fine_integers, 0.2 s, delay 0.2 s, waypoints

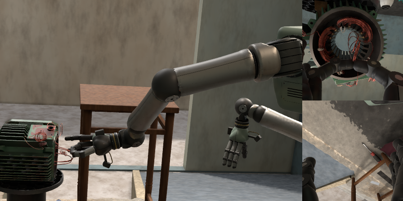R 362 -199 403, 0 0 -100, 0 100 0, 126, tips 0 -75 145, 23 74 147, 0 74 147, -23 74 147. L 701 469 501, 66 71 -26, -74 68 -1, 0, tips 0 10 129, 23 -81 144, 0 -4 131, -23 -83 143. Camera -406 1581 1064, 56 -80 -22, -81 -59 8
36172,-19943,40262,12,-31402,43,12610,0,-7532,14508,2303,7364,14673,0,7364,14674,-2303,7364,14674,70125,46865,50140,-7593,17115,5684,0,0,993,12893,2303,-8126,14363,0,-413,13078,-2303,-8287,14293

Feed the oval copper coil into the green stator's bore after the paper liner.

36204,-19988,40225,10,-31411,30,12610,0,-7528,14510,2303,7361,14675,0,7361,14675,-2303,7361,14675,72839,48234,49140,-7642,17415,4029,0,0,589,12701,2303,-7867,14472,0,305,12686,-2303,-7887,14493
